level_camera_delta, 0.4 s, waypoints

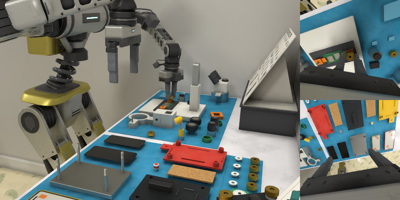R -63 174 796, 0 100 0, -36 0 -93, 110. L 99 411 1397, 0 100 0, 77 0 64, 25. Base. Camera 1211, 0 30 96, 100 -1 0

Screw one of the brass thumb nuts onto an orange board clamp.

R500500500 L500500500500500500515 B500500500
